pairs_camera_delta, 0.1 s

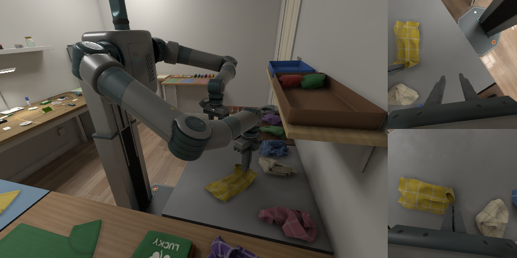R 237 182 846, 5 89 46, 81 -30 51, 3. L 116 32 978, 5 89 46, -72 -28 64, 43. Camera 1377, -5 -89 -46

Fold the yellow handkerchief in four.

R: position x=+2 y=+8 z=+21 rotation rx=-0.2 ry=-3.3 rz=-2.2 grip=+3 | L: position x=+6 y=-11 z=+20 rotation rx=+0.0 ry=-8.5 rz=-4.3 grip=-5
